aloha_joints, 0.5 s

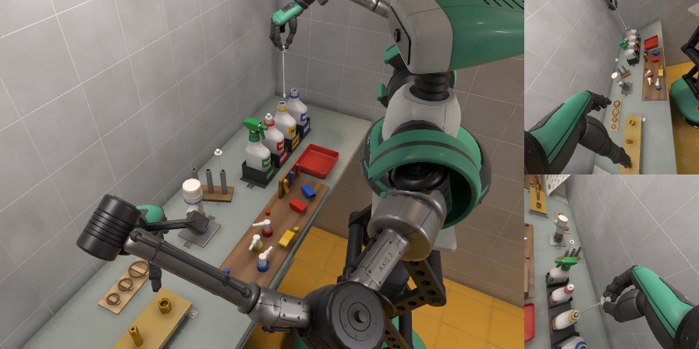R joints 90 97 -71 96 111 -74 -29, 407 -475 1241, 3 2 -100, 87 50 4, 4, tips 15 35 124, 24 54 126, 6 54 125, -10 42 59, -21 41 53. L joints 71 71 -38 77 110 -103 -57, 438 422 1259, 0 0 -100, -35 94 0, 96, tips 15 12 123, 21 -106 124, 4 -106 125, -13 -107 122, -28 -104 102. Torso joints 391. Base. Camera 156 784 1823, 19 -72 -67, -97 -24 -2
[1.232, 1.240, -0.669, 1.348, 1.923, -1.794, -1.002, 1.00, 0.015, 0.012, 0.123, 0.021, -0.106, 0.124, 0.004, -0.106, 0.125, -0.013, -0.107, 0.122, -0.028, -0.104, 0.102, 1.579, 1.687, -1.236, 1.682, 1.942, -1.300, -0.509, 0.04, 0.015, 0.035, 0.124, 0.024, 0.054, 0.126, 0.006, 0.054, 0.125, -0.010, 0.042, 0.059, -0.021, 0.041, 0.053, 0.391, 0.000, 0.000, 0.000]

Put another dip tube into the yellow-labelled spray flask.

[1.234, 1.240, -0.669, 1.348, 1.922, -1.796, -1.000, 1.00, 0.015, 0.012, 0.123, 0.021, -0.106, 0.124, 0.004, -0.106, 0.125, -0.013, -0.107, 0.122, -0.028, -0.104, 0.102, 1.652, 1.713, -1.347, 1.701, 1.941, -1.270, -0.531, 0.00, 0.017, 0.040, 0.123, 0.023, 0.049, 0.124, 0.006, 0.053, 0.124, -0.010, 0.041, 0.059, -0.022, 0.041, 0.053, 0.390, 0.000, 0.000, 0.000]
